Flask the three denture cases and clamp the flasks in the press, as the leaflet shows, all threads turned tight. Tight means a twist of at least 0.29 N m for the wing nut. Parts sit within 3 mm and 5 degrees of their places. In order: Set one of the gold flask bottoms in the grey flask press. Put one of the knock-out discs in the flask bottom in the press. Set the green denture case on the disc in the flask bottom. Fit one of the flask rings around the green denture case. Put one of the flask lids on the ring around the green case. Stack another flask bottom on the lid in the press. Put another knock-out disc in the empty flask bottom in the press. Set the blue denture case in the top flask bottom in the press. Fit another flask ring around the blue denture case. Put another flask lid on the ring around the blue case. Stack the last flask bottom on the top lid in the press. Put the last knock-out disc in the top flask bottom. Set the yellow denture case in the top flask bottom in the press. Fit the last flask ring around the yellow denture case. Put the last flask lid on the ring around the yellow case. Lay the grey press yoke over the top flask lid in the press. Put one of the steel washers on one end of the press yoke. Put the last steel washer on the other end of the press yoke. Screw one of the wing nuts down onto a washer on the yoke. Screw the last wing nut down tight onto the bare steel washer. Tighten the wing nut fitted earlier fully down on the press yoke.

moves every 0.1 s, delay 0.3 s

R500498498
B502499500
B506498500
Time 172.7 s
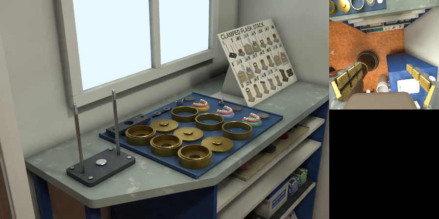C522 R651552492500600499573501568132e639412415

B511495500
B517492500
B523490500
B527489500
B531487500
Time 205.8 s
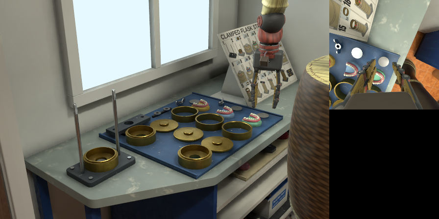C522 R582625560500600500594500465054e590459518

hold
R500498498
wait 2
R499503498
R498510498
R499516499
R499517500
R500514498
R500509499
hold
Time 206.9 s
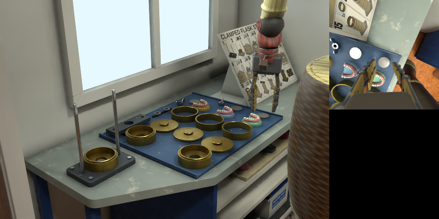C522 R581630560500600500594500465054e589464521

R500499498
R500498498500500500460
R500498498500500500460
R500498499500500500460
hold
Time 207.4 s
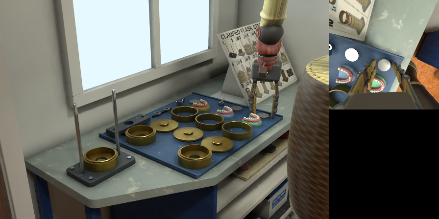C522 R581634560500600500594500465054e589467522

hold
R500498499500500500460
R500498499500500500460
R500498499500500500490
R500498499500500500490
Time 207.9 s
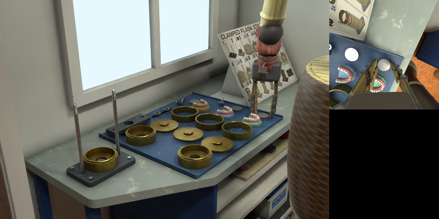C522 R581634560500600499594500465041e589467522

R500498499501500500490
R500497499
R500490498
R500481498
R498468497500499500500
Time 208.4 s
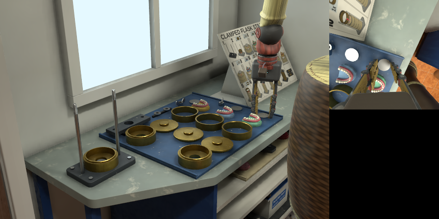C522 R581634560500600500594500465040e589466522

R495458495499498500500
R483457488499497500500
R471464480499496500500
R461474474500495500500
R457480472500495500500
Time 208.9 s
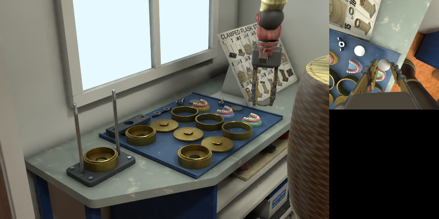C522 R578617558500600500594500467040e588453514

R456483471499495500500
R457482472499495501500
R457482472499495501500
R457482471500495501500
R457483471500495501500
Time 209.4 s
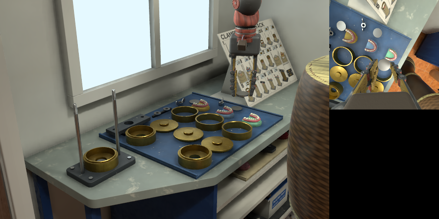C522 R555606545501600500597499476040e575443502

R456483471499494501500
R457483471499494501500
R456482472499495501500
R457482472499495501500
R457483472499494501500
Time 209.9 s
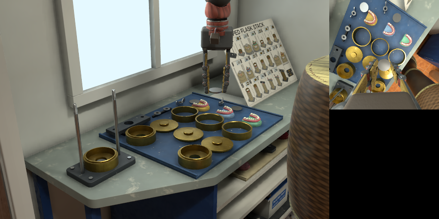C522 R531598531500600501599500486040e563437489

R458483472499494500500
R457482473500494500500
R457482473500494501500
R458482472499495501500
R458482473499495501500
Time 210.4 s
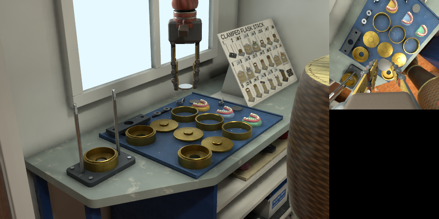C522 R507589517501600501600499496040e553433477

R458482473499495501500
R458483473499495501500
R457483473499495501500
R457486473500495501500
R457488472500495501500
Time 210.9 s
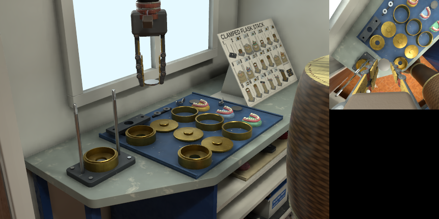C522 R483580503501600500600499506040e545433467

R457493471499496501500
R458500473499496501500
R467516478
R477530485500498501500
R489543493
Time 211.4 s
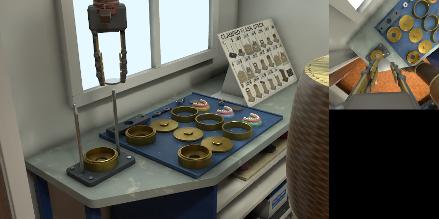C522 R458577489501600500599499515040e533438460

R498549498
R503552501
R503552501
R503551501
R502546501
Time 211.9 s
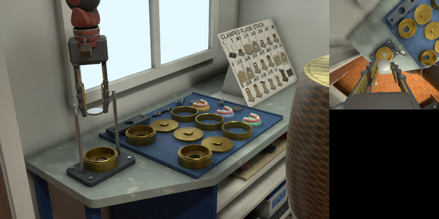C522 R451600484501600500599499516040e521454460

R502534501
R503521501
R503509500
R503501500
hold
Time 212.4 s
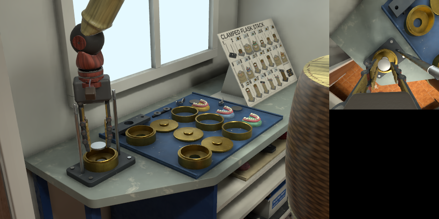C522 R451622484501600500599500516040e515469463

hold
hold
hold
R502498501
R503498502
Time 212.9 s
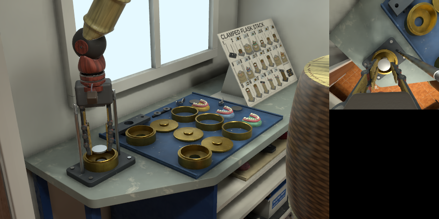C522 R451623484500600500599500516040e514470463

hold
hold
hold
hold
hold
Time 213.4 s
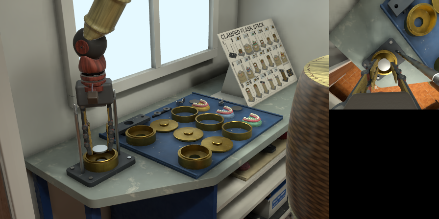C522 R452623485500600500599500516040e515470463

hold
R502504499
R502510498
R502514498
R501512499
R502509499
R501505500
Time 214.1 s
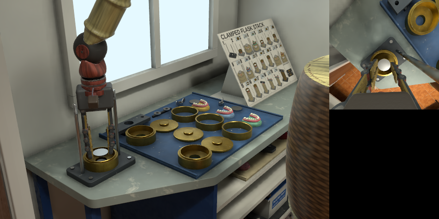C522 R452627484500600500599500516040e513473463

R501501500
hold
hold
R501501500500500501510
R501501500500500501504
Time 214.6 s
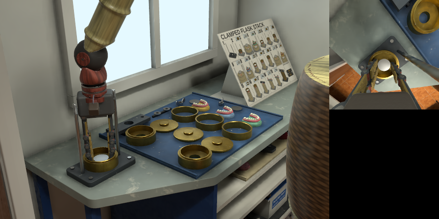C522 R452630484500600500599500516040e512476464

hold
hold
hold
hold
R502494500
R502486500
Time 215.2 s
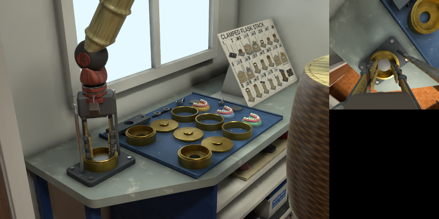C522 R452630484500600500599500516044e512476464

R501472500
R501457500
R502449500
R503446500
R502445500
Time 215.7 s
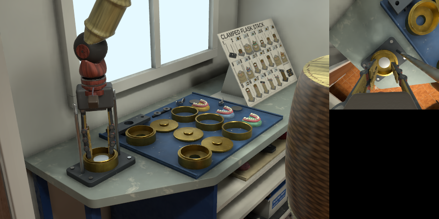C522 R452620484499600500599501516044e516468463

R502445500
R506447502500499499519
R511448506
R522455512500498499500
R534467519499496499500
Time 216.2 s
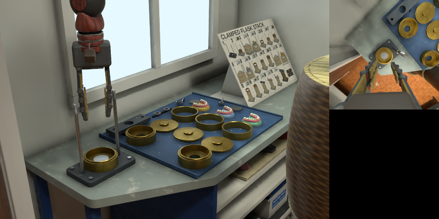C522 R452592485499600500599501517044e525448459

R543482524499494499500
R546493527500493499500
R546501527501493499500
R546507527500493499500
R546511526500493499500
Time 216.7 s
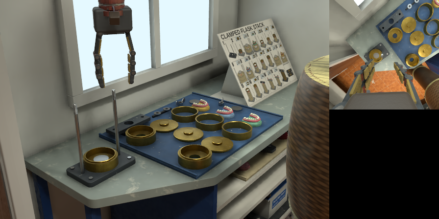C522 R470577494499600500597501525063e540434462

R546514526501492499500
R545516525501492500500
R544519525500492500500
R543520525501492499500
R543520525501492499500
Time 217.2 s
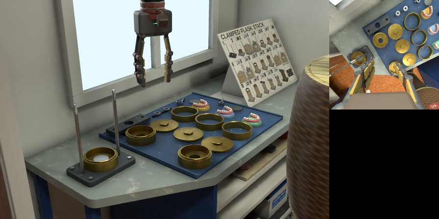C522 R495584508499600499592501539063e550432471

R543520525501492500500
R544520524501492500500
R544520524501492499500
R543519525501492499500
R543520525500492499500
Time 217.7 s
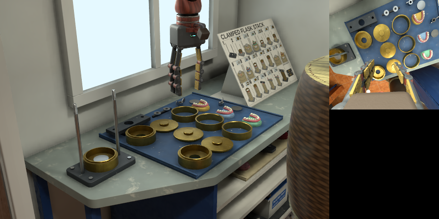C522 R518596520499600499585501552063e557436482

R544520525501492500500
R544520525501492500500
R543519525501493499500
R543519525501494499500
R542520525501494500500
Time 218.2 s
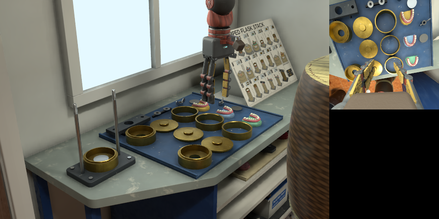C522 R541607533499600499576501565063e567443495

R541521523501494499500
R538522522501494499500
R530521517501496499500
R518517510501498500500
R508510504
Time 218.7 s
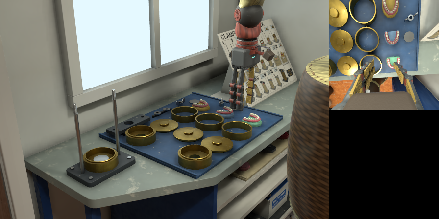C522 R564619545499600499568501573063e578452509

hold
hold
R500498498
hold
hold
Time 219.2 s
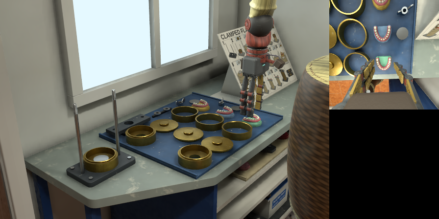C522 R569625548499600500566501575063e581457513

hold
R499499498
hold
hold
R500498498
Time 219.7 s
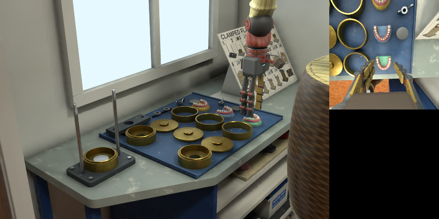C522 R569625548499600500567501575063e581457513

hold
R500499498
R500505498
R500512498500500499500
R500514498
R500510499
R500505499
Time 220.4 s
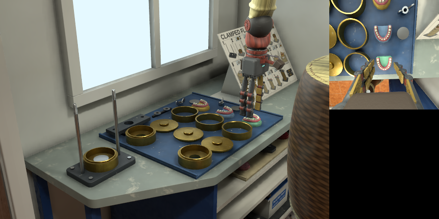C522 R569627548500600500567500575063e580459514

hold
hold
R501498498500500500460
R500498498500500500460
R500498499500500500460
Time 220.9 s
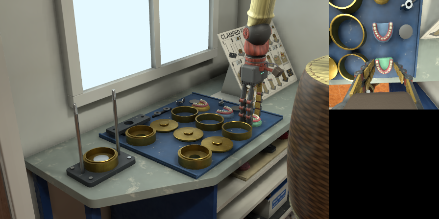C522 R569631548500600500567500575063e580462515

hold
hold
R500498498501500500460
R500498498501500500490
R500499499500500500490
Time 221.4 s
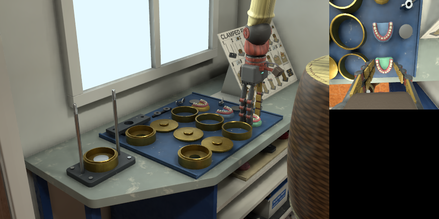C522 R569631548500600499567500575057e580462515

R500497499500500500490
R499490498
R497482497
R489471493
R480464487
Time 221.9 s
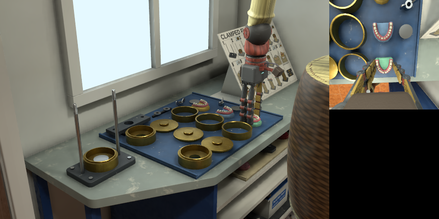C522 R569631548500600500567500575055e580461514

R469466480
R461473475
R457477474
R456478475499500501500
R456477475
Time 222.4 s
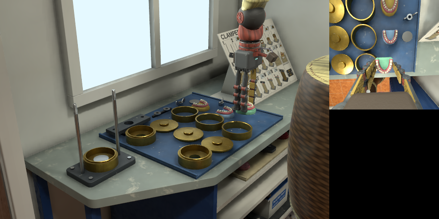C522 R558616542501600501567499575055e573448503

R458477474
R458477474
R457477474
R456477475
R457477475
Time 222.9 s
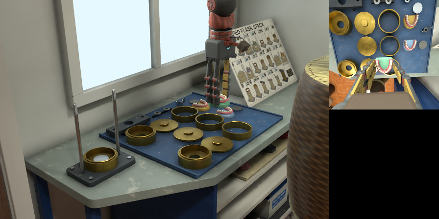C522 R534604529501600501567499575055e562440489

R457477475
R457477475
R458477475
R458477476
R458477476
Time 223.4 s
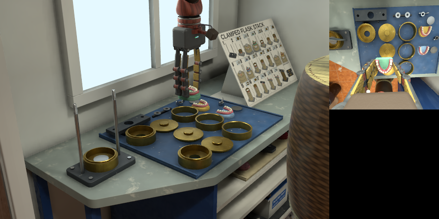C522 R510593517501600501567499575055e553435476

R458477475499500501500
R458477475
R458477475
R458480475
R456484475
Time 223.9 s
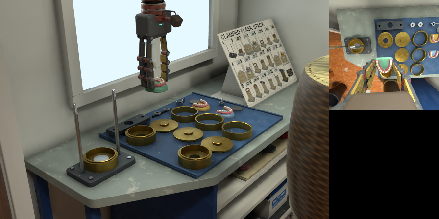C522 R486581504501600501567499575055e546432466

R456491474
R456497474
R463511478
R473526483
R487541491
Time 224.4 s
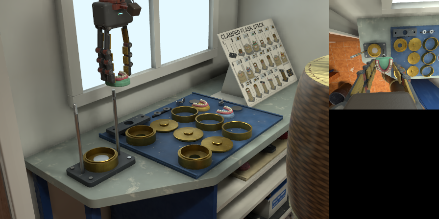C522 R461574491501600500567499575055e535437459

R497549497
R502553501
R503553501
R503550501
R503547501
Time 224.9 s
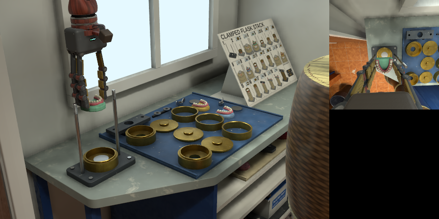C522 R450593485501600500567499575055e522453460

R503535501
R503522501
R503508501
hold
hold
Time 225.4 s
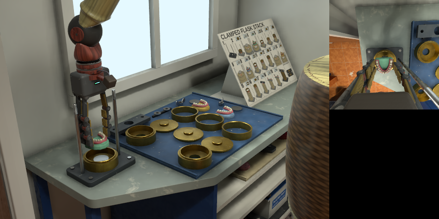C522 R450618485501600500567499575055e516468462

hold
hold
hold
hold
R502498501
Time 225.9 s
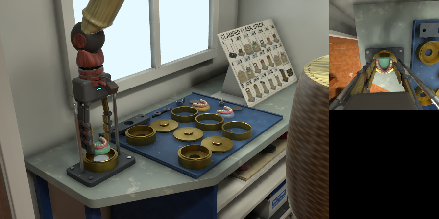C522 R451619485500600500567500575055e516468463

hold
hold
hold
R502503500
R503508499
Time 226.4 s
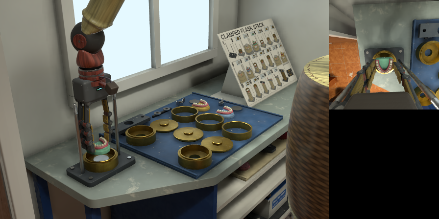C522 R451619485500600500567500575055e516468463

R503510499
R501508500
R501507500
R502504500
R502501500
hold
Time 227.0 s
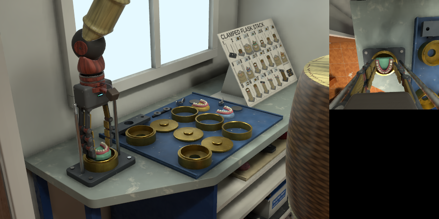C522 R451624485501600500567500575055e514472463

hold
hold
R501498500500500500510
R501498500500500500508
hold
hold
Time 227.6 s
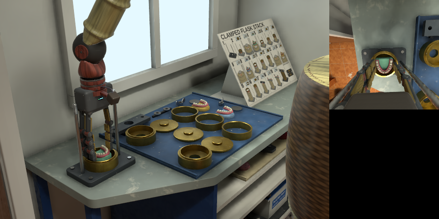C522 R451626485500600500567500575055e514473463

hold
hold
R502493500
R502484500
R501471500
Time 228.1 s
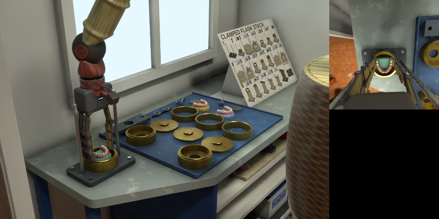C522 R451626485500600500567500575063e514473463

R502458500
R502449500
R502445500
R502444500
R501444500
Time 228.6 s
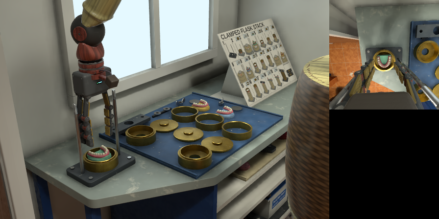C522 R451609485500600500567500575063e519460462

R502444501499501500540
R503445503499503500540
R509452512500505499540
R519466524500507499540
R527483534500508499540
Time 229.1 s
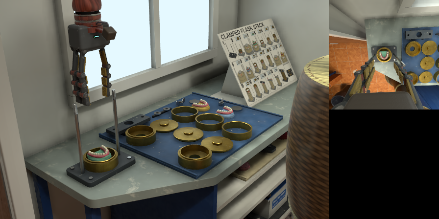C522 R451580486499600500568501573063e530442459

R531496541500508500500
R533508543500509500500
R531516541500510499500
R530523538500510499500
R528527536501510500500
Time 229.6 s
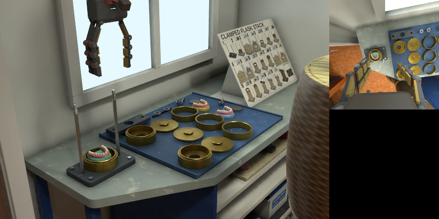C522 R465573503499600500578501562097e539436466

R528528535501510500500
R528528536501510500500
R528528537501511500500
R529528536500511500500
R529528536500510500500
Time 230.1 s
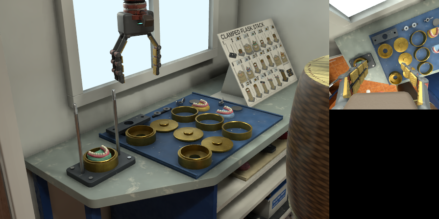C522 R480588523500600499589500546105e541443479

R528528536501510500500
R527528536501510500500
R528528536501509500500
R528528536501509500500
R528528536501509500500
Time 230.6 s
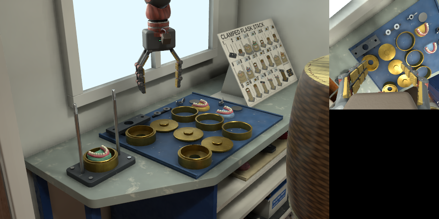C522 R496604542500600499596500528105e545454494

R527528535501508500500
R525529532501507500500
R520526525501505500500
R512520515501503500500
R505511506
